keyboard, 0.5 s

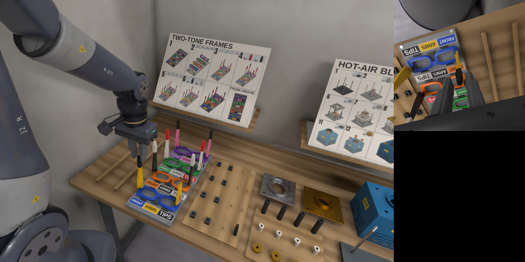R -144 415 473, 1 100 1, -92 0 40, 22. Camera 568, 4 55 83, 100 -8 0

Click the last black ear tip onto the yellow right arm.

> d55 r22 s26
